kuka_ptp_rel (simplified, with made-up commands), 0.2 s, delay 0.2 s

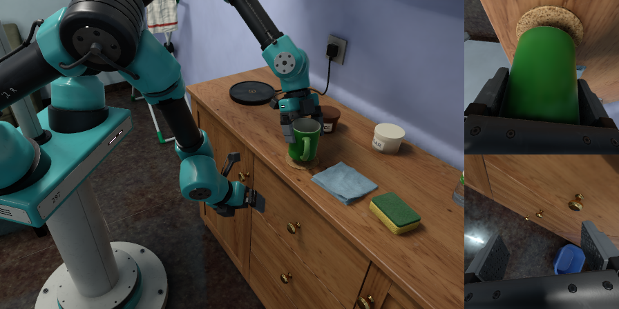R joints -14 58 116 -8 -23 -74, 613 -24 167, 45 46 -77, 88 -11 45, 94. L joints -7 48 89 4 25 -50, 735 141 309, 31 -39 -87, 77 63 0, 78. Camera 767 -673 831, -22 77 -60, 96 27 0

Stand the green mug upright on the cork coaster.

L: PTP_REL {A1 0.19, A2 0.48, A3 -0.10, A4 0.24, A5 -0.37, A6 -0.41}
L: GRIP(66.0)
